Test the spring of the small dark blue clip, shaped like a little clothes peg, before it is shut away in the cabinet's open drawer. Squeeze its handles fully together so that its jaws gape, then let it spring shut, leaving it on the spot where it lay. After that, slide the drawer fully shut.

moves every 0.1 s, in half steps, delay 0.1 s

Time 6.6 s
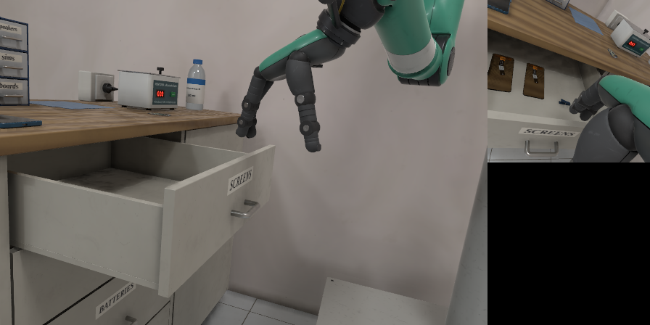C510 R513517393499600499430500572119t521487652i530630654m506630655

hold
Rt509504502i500504498m500501500
Rt546532501i502518492m500511498
Rt571569484i504529484m500528494
Rt561599459i506535476m500542485
Rt512605443i506531473m501543476
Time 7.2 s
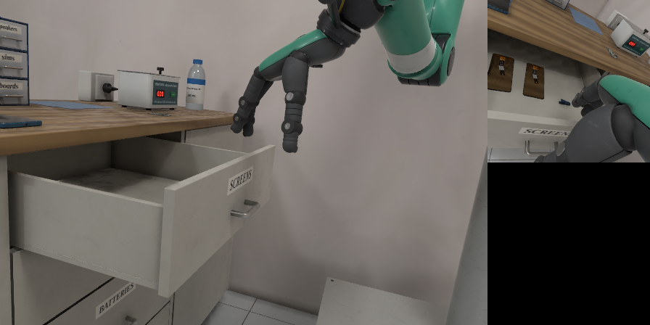C510 R513517393499600499430500572097t584534646i533652643m506652651

Rt478575455i504520481m501524484
Rt477534480i501505494m500512489
Rt488509497i498496504m500502497
Rt496490509i491470523m499471519
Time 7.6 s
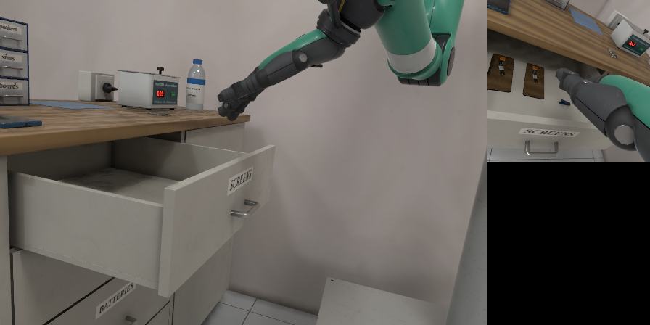C510 R513517393499600499430500572035t579624594i537672627m506686630

Rt489473515i488431531m499413522
Rt477457512i493406521m501380481
Rt463448499i498426506m503408446
Rt468458492i500461496
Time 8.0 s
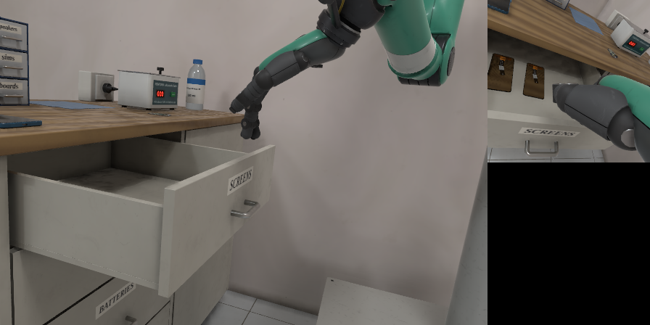C510 R513517393500600499430500572000t559591609i525588659m507573635

Rt478473495
Rt489492494m501498492
Rt497498498i501496499m500500494
R493502515499504502500t498498497i501494499
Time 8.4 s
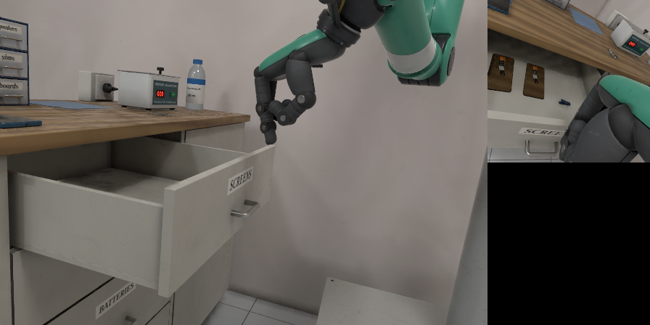C510 R513517393499600499430500572000t532557602i525565655m508554596

R484504535496512507500t498498498m500500498
R474506559494520511500
R464510579493528515500i500498499
R459514588491530516500
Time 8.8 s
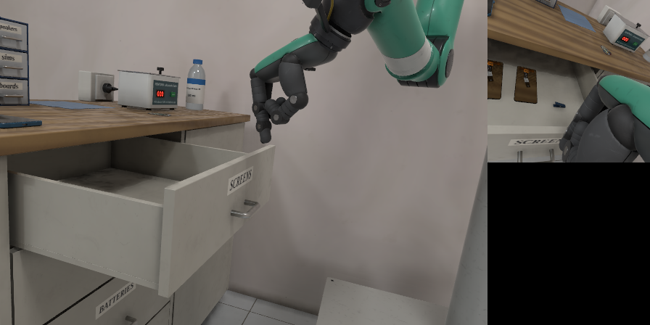C510 R509518403493600497439499579000t530555600i526560654m508554593

R460516590493530516500i500501500
R460524590492532518500i500501501
R458536589492530518500
R460550584495528515500
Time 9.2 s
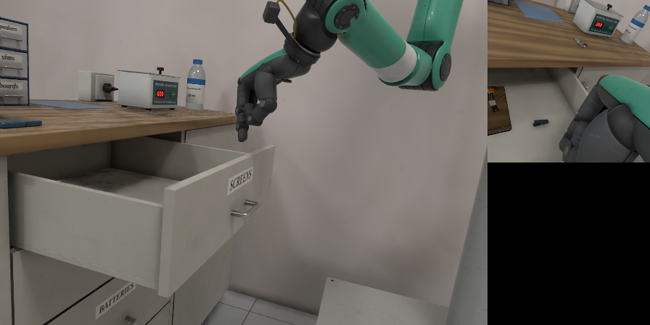C510 R499522423480598492459499591000t530555600i526560654m508554593

R464564577496526513500i500498499
R470574566496520513500i500499500
R475578557496516511500i500498500
R480568542498512508500i500501500
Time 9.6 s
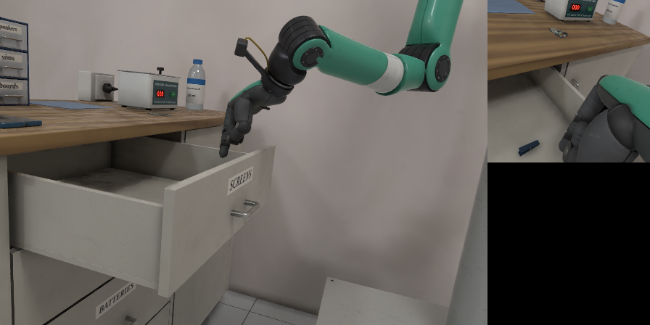C510 R492535437471595492474500597000t530555600i526559653m508554593

R487550527498508506500
R493530515
Ri500501500
hold
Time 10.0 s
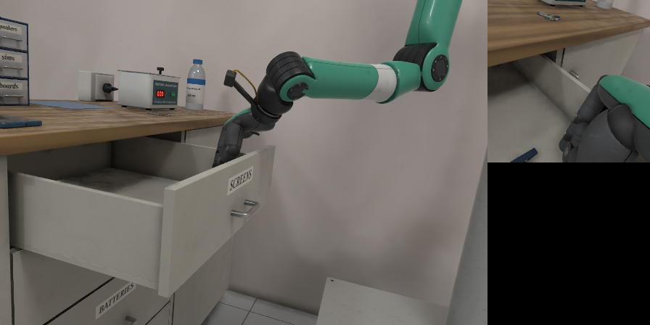C510 R489546444467594493481501598000t530554600i526559653m508554593

hold
R497500497
R480496485
R461494471
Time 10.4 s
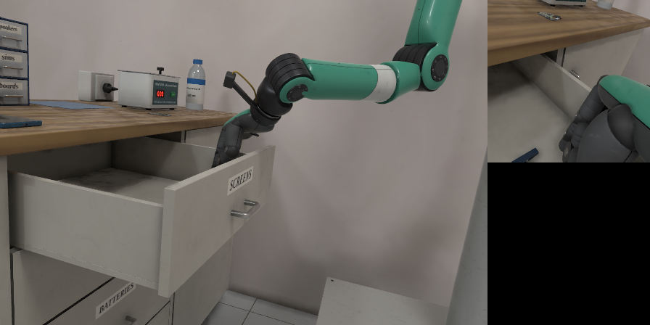C510 R488546443467594493481500598000t530554600i526559653m508554593

R448508460
R442522458
R457528469
R476526482
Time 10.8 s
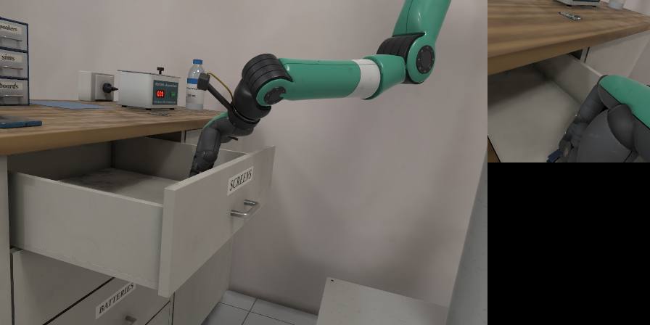C510 R476550435467594493481500598000t530554600i526559653m508554593

R492524493
R498522499
R504522501
R504520501500500500500
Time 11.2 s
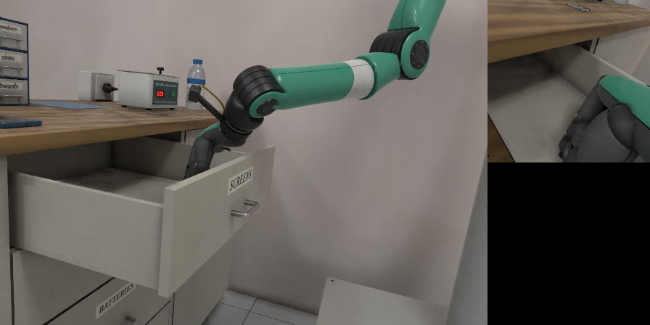C510 R474554434466594493481500598000t529554600i526559653m508554593

R503522503i499502501
R505522504
R505520504i499503501
hold
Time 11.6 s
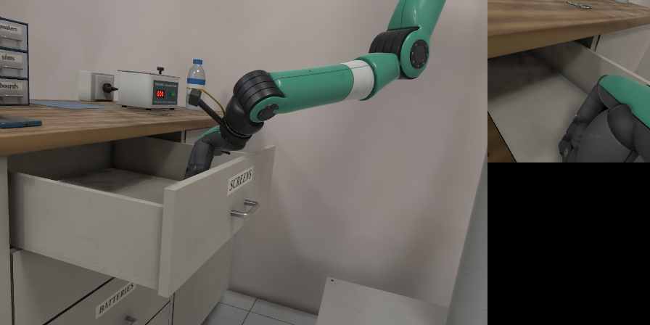C510 R474556434465594493481500598000t529553600i526557653m508554593

R507518504i499505502
Ri499507502
hold
Ri498509503
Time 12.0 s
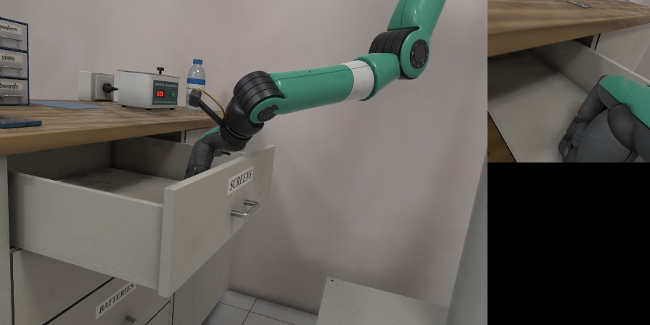C510 R474556434466594493481500598000t530555600i527554651m508554593

Ri498510504
hold
R505502504i498511504
R503490503
R504476499i498509503
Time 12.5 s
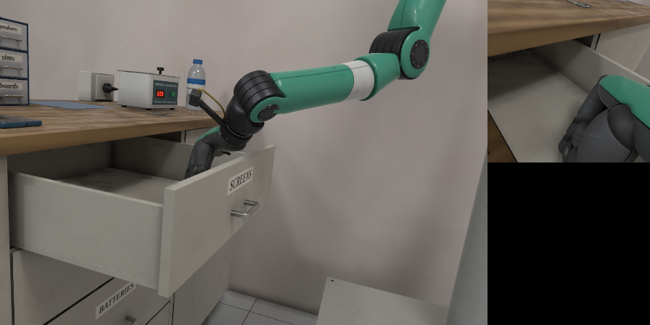C510 R474555433466594493481500598000t530554600i526558653m508554593

R508466494
R517448487500498500500i500501500
R526426479500496500500i501496499
R535416471500496500500i501496499
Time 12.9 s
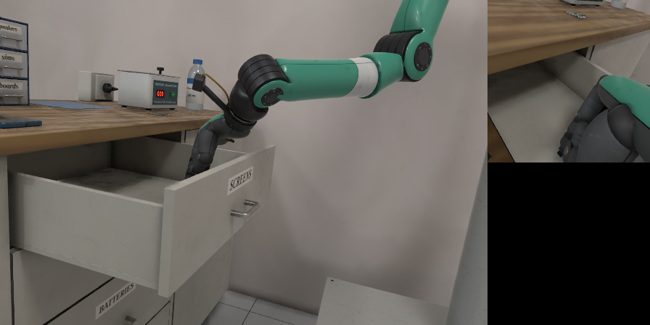C510 R476547432466594493480500598000t530555600i525564655m508554593

R540412467500496500500
R553420460501494498500
R564434453501494498500
R574454448501492498500
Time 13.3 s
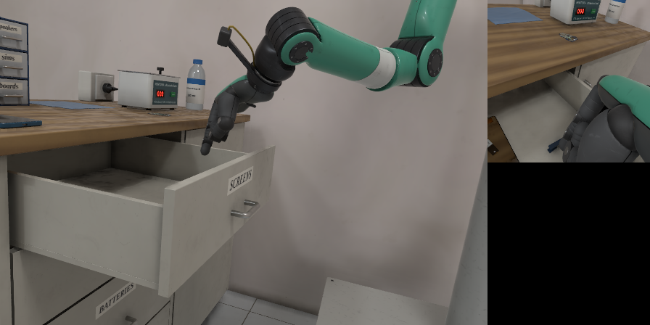C510 R486529425466594491477500597000t530555600i526561654m508554593

R581470444501490498500
R586488444499492497500
R586502442498492499500
R581526444500490500500
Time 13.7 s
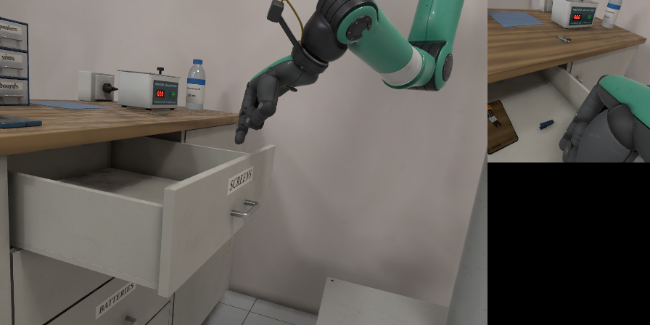C510 R503521413467594490471500596000t530555600i526561654m508554593

R571550450499492497500
R548576463499494497500
R524592476499496497500
R509598486
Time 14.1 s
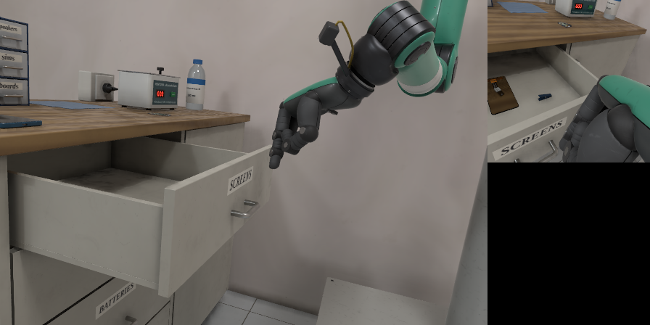C510 R518535401467594488465500594000t530555600i526561654m508554593

R498592493
R497574497
R498548499
R500524500
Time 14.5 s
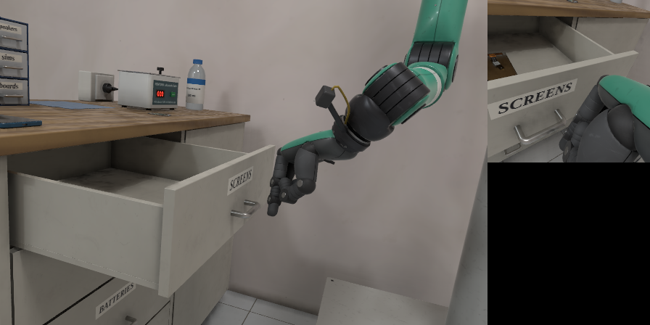C510 R518552400468594488465500594000t530555600i526561654m508554593

hold
hold
R485500506
R467500510
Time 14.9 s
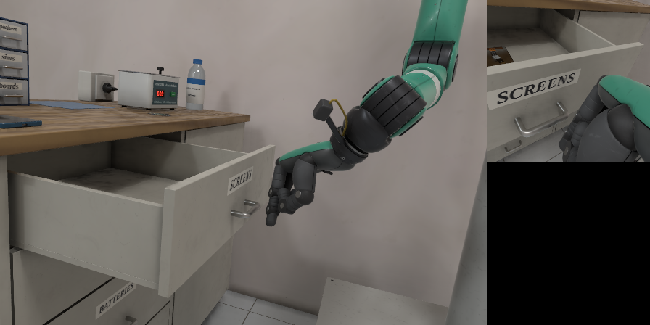C510 R518555400468594487465501594000t530555600i526561654m508554593

R455498515
R445498520
R427498525
R410498530
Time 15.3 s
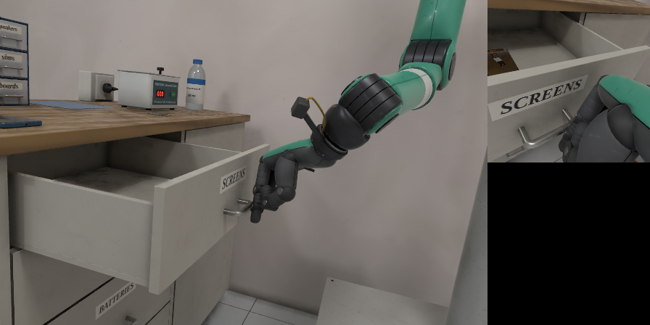C510 R509555403469594487465501594000t530554600i526558653m508554593

R403498534
R400498535i499502501
R401498533
R401498533
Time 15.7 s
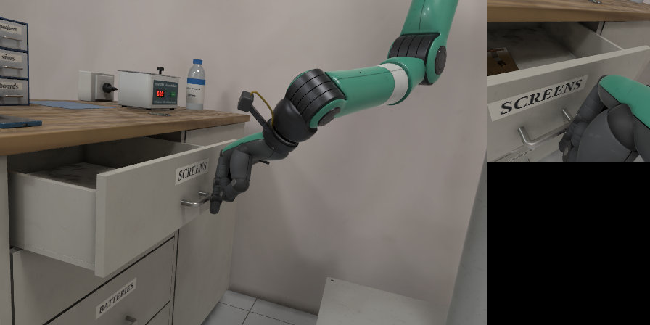C510 R487555411469594487465501594000t530554600i526559653m508554593

R401498533i499502501
R403498534
R415498529i499503501
R431498524i499503501
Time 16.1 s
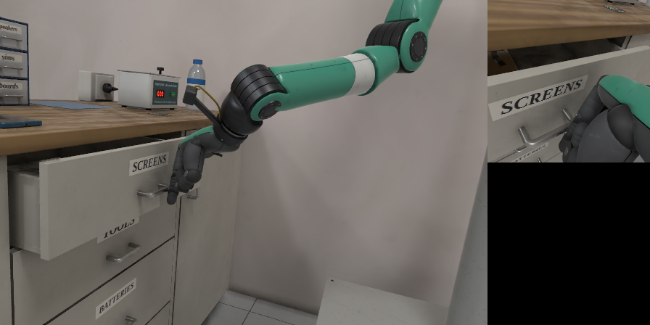C510 R468555417469594487465501594000t530554600i526557653m508554593

R452498518
R468498513i499503501
R479498508i499504501
R484500505
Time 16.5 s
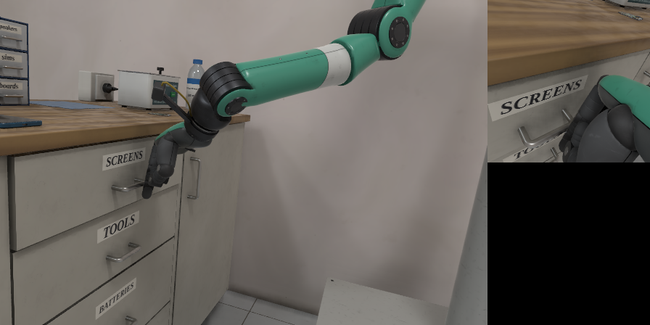C510 R456555422469594487465501594000t530555600i526559653m508554593

R486500504
R485498501
R485498501i499505502
hold
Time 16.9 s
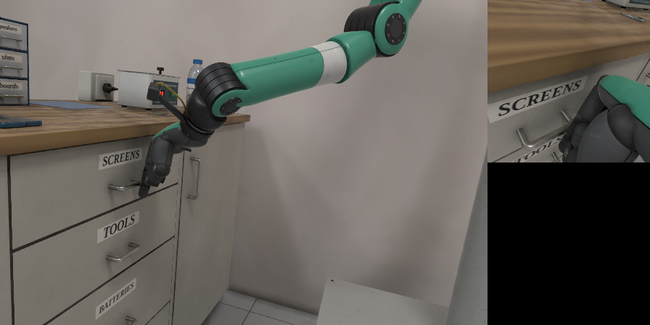C510 R455555422468594487465501594000t529553600i526557653m508554593

hold
R511496491i498511504
R540492481i498512504
R574486480i499505501
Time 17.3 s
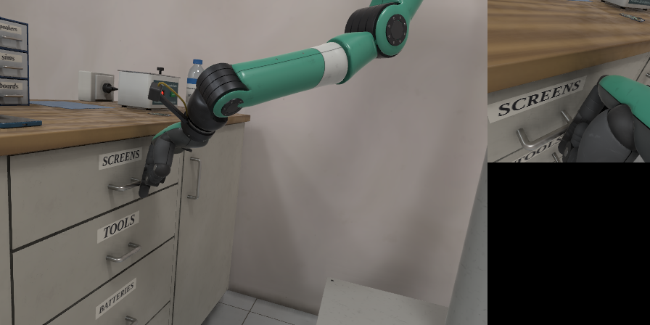C510 R457554421467594487465501594000t530554600i525563655m508554593

R591478479i500498499
R597474481i500498499
R594472482
R576478485
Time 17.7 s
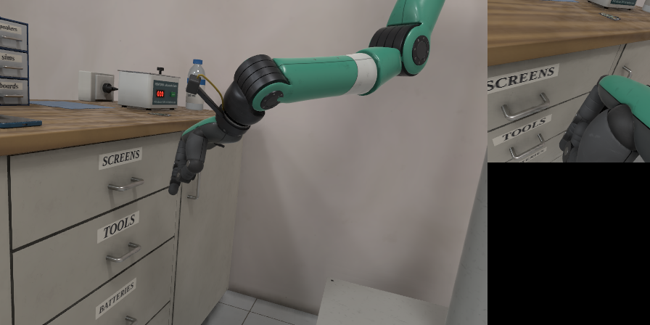C510 R473550418468594487465501594000t530554600i526560654m508554593

R556484489
R531492495
hold
hold
